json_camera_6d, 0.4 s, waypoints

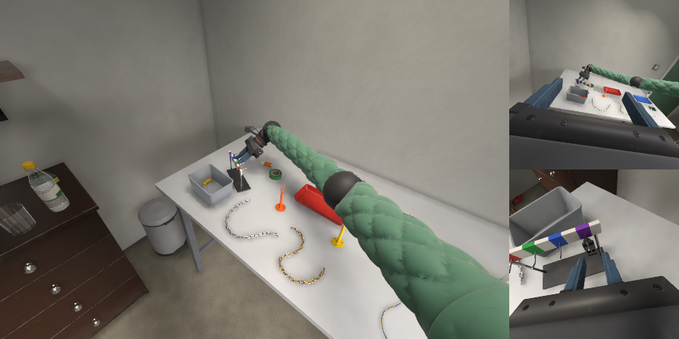R -74 -46 1060, -74 63 23, -28 -60 75, 31. L -508 -16 420, 71 -37 59, 70 39 -60, 110. Camera 690, 0 -79 -62
{"right": {"position": [-0.074, -0.046, 1.060], "rotation": [-0.614, -0.495, -0.615, -0.276, -0.595, 0.755], "gripper": 0.031}, "left": {"position": [-0.508, -0.016, 0.420], "rotation": [0.009, -0.842, -0.540, 0.702, 0.390, -0.596], "gripper": 0.110}}

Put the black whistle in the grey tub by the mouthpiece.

{"right": {"position": [-0.086, -0.034, 1.064], "rotation": [-0.615, -0.495, -0.614, -0.276, -0.594, 0.755], "gripper": 0.031}, "left": {"position": [-0.508, -0.016, 0.420], "rotation": [0.010, -0.841, -0.541, 0.702, 0.391, -0.595], "gripper": 0.110}}
